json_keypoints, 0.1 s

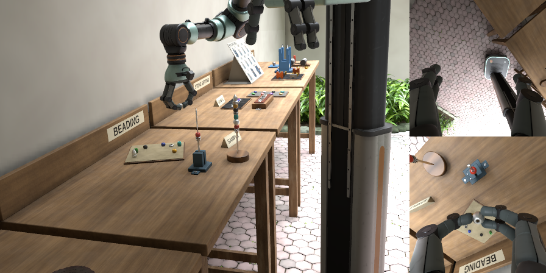R 294 -353 190, 0 -1 -100, 97 23 0, 12, tips 0 -16 129, 12 13 131, -12 13 130. L 411 361 448, 0 0 -100, 0 -100 0, 126, tips 0 75 145, 12 -74 147, -12 -74 147. Base. Camera 819 946 501, -41 -87 -28, -90 44 -7
{"right": {"points": [293.1, -352.3, 309.9, 278.2, -356.7, 189.8, 309.0, -349.2, 189.9], "thumb": [0.0, -16.0, 129.2], "index": [11.5, 12.6, 130.7], "middle": [-11.5, 13.0, 130.3]}, "left": {"points": [411.6, 360.9, 568.4, 411.3, 288.0, 448.4, 411.3, 434.1, 448.5], "thumb": [0.0, 75.1, 145.4], "index": [11.5, -74.1, 146.5], "middle": [-11.5, -74.1, 146.5]}, "base": [0.0, 0.0, 0.000]}

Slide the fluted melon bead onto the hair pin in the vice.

{"right": {"points": [279.3, -308.5, 328.0, 269.4, -310.9, 208.0, 288.8, -306.1, 208.0], "thumb": [0.0, -12.2, 127.2], "index": [11.5, 10.2, 129.4], "middle": [-11.5, 11.1, 128.9]}, "left": {"points": [411.4, 361.3, 568.4, 411.2, 288.2, 448.4, 411.2, 434.3, 448.4]}}
